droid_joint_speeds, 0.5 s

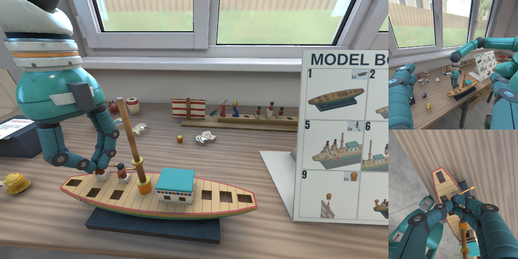R joints 96 22 -85 82 92 -76 125, 421 66 108, -6 3 -100, 70 -71 -6, 0, tips 0 -9 146, 12 9 147, -12 5 146. L joints 7 45 63 123 -51 90 -116, 278 353 433, 50 -86 -11, -86 -51 -1, 126, tips 0 75 145, 12 -74 147, -12 -74 147. Torso joints 477. Base. Head -20 33. Camera 192 -31 290, 79 -29 -55, -34 -94 0

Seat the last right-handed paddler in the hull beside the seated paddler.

[0.00, -0.06, -0.01, -0.09, 0.02, -0.04, -0.03, 1.00, 0.000, 0.000, 0.000, 0.000, 0.000, 0.000, 0.000, 0.000, 0.000, 0.00, 0.00, 0.00, 0.00, 0.00, 0.00, 0.00, 0.00, 0.000, 0.000, 0.000, 0.000, 0.000, 0.000, 0.000, 0.000, 0.000, 0.000, 0.000, 0.000, 0.000, 0.00, 0.00]
